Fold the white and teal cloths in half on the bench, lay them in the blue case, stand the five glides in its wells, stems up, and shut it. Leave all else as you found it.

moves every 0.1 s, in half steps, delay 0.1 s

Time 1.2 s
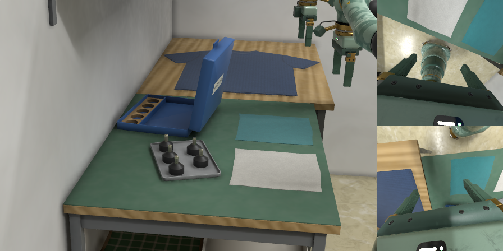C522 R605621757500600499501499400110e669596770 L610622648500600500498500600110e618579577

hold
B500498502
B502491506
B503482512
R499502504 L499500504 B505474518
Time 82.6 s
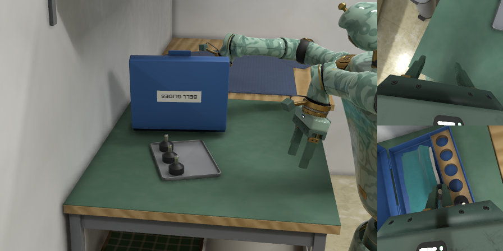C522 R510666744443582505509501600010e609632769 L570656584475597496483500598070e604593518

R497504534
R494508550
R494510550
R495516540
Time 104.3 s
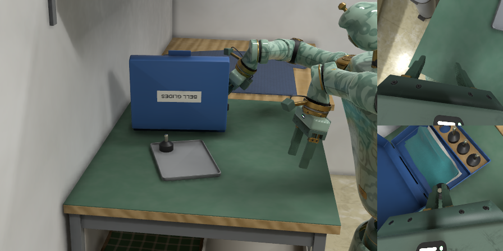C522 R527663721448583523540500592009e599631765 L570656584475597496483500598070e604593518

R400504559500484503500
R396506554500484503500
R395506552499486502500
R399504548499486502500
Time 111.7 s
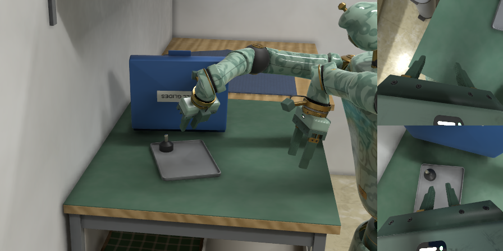C522 R500663656472582549586499550027e554619691 L570656584475597496483500598070e604593518

R426504550500510503500
R441502542500506503500
R467502527502504501500
hold
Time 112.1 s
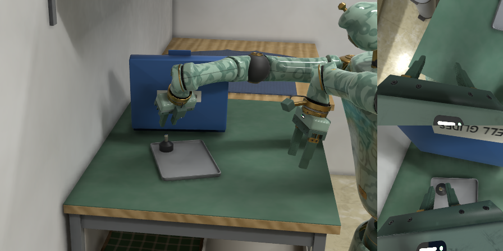C522 R485664664475582551590500544027e554624685 L570656584475597496483500598070e604593518

R497500503
R499500502499498502500
hold
R502500501
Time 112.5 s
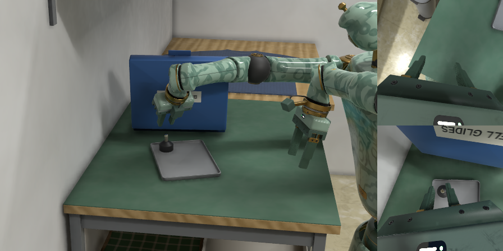C522 R485664665475582551590500544027e554625684 L570656584475597496483500598070e604593518

hold
hold
Re500490500
Re501476498
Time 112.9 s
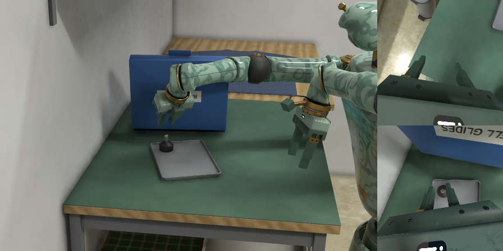C522 R485664665475582551590500544027e554624684 L570656584475597496483500598070e604593518

Re503466497
Re504466495
Re505468494
R501498498e508468488
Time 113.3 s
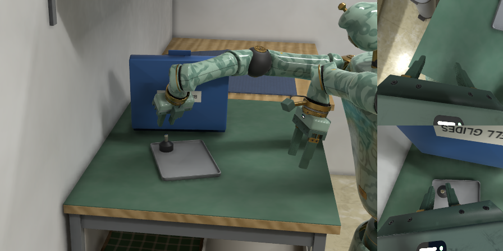C522 R485664665475582551590500544027e555617684 L570656584475597496483500598070e604593518

Re509468487
Re509470487
Re509474487
hold
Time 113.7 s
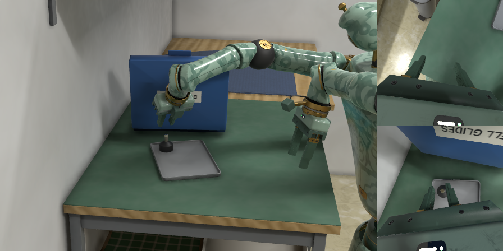C522 R485664665475582552590500544027e556613681 L570656584475597496483500598070e604593518

R503496500
hold
hold
R502526501
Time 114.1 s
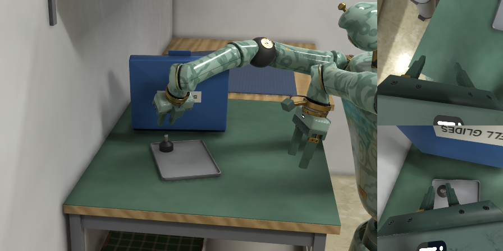C522 R485664665475582551590500544027e557611680 L570656584475597496483500598070e604593518

R502554501e491534508
R500560503
R500546503
R502526501
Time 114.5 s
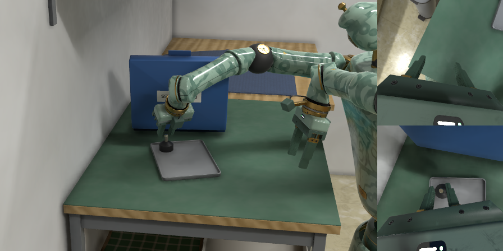C522 R485674665475582551590500544027e555616681 L570656584475597496483500598070e604593518

R503510500
R501502498
hold
hold
R502498501500500500473
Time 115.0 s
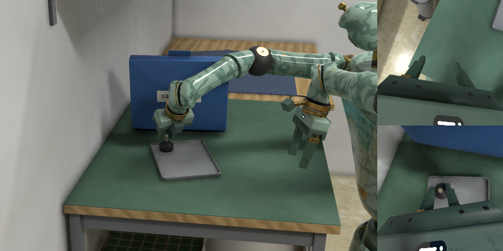C522 R485676665475582551590500545027e555618681 L570656584475597496483500598070e604593518

hold
hold
hold
R501494498
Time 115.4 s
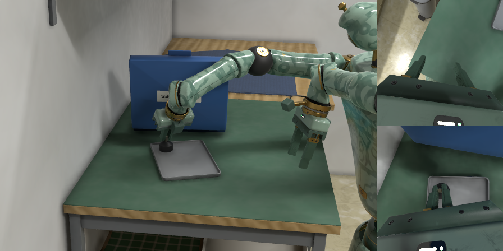C522 R485676665475582551590500545009e555618682 L570656584475597496483500598070e604593518

R501474498
R503450500
R507428498
R515422492500498500500
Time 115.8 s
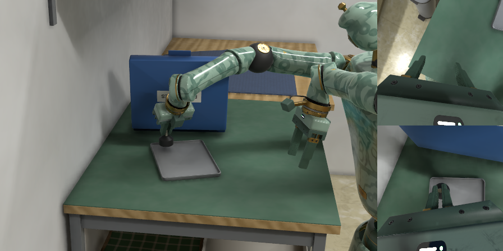C522 R485670665475582551590500545009e555615682 L570656584475597496483500598070e604593518

R540446471500492500500
R566478454500488500500e514444517
R585500444500486500500e515448513
R593506440500484497500e517452504
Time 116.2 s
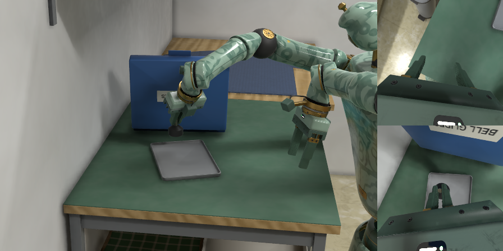C522 R494661658471582550586501550009e558605685 L570656584475597496483500598070e604593518

R597508441500482497500
R601508447498480499500
R604510452500480500500
R608508463501478498500
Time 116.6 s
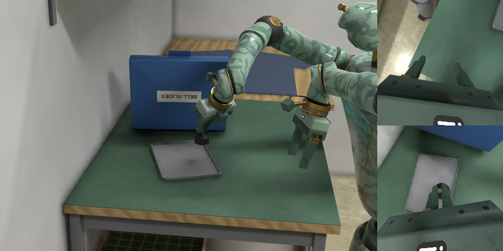C522 R514663647464582545579501562009e561596686 L570656584475597496483500598070e604593518

R607506486500476497500
R599504516498474499500
R575500556498478499500
R550496587501482498500
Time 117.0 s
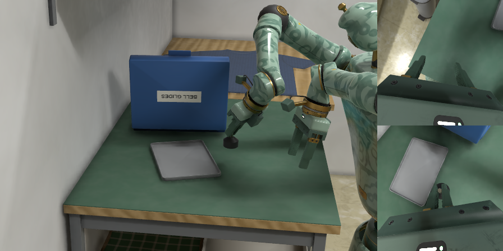C522 R535664646456582538566501575009e565588690 L570656584475597496483500598070e604593518

R527492604501486498500
R516492611501488498500
R509492616501488498500
R508496614501488498500e535538640
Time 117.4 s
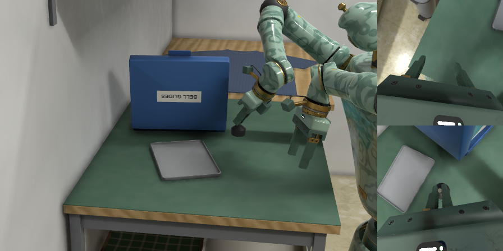C522 R540662671453582532557501582009e571587719 L570656584475597496483500599070e604593518

R505496615500488500500e544562643
R503498613500488500500e559570640
R502498615503488500500e574578632
R498500614503488500500e585596622
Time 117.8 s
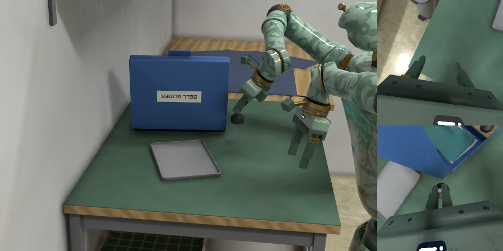C522 R541661691450582528550501587009e579596742 L570656584475597496483500599070e604593518

R483502609500488500500
R463504605500490500500
R441504594502490501500
R426506581502492501500
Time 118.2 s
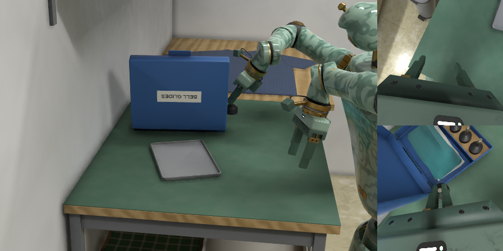C522 R535662713449583524543501590009e597615763 L570656584475597496483500599070e604593518

R411506571502492501500
R404506563502492501500
R400504556500494503500
R398504549500494503500
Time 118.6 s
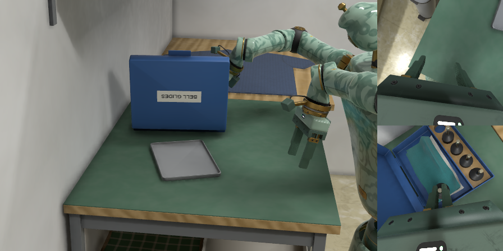C522 R514663728448583521537500593009e598621764 L570656584475597496483500598070e604593518

R396504545500494503500e455488475
R394504544
R394502541500496503500
R394504538500496503500
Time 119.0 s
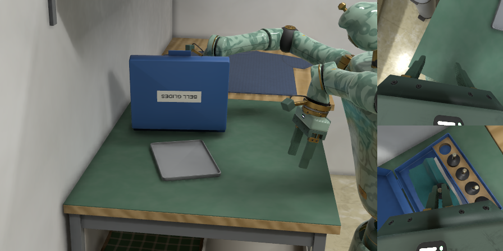C522 R495664736447583519535500594009e591619760 L570656584475597496483500598070e604593518

R398504534500496503500
R403504530500496503500
R415502525
R431500520500498503500
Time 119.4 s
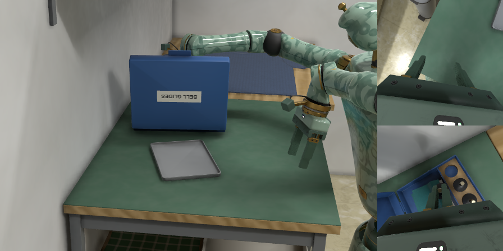C522 R475666743446583517532501595009e577620750 L570656584475597496483500598070e604593518

R460500510
hold
R500498500502500501500
hold
